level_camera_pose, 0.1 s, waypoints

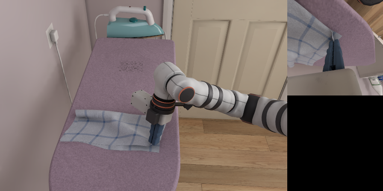R 33 647 566, -16 97 -16, 70 0 -71, 2. Camera 1562, 0 64 76, 100 0 0
R508662392484597484570500429002

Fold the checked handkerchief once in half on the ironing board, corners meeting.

R508666390485597481571497429000
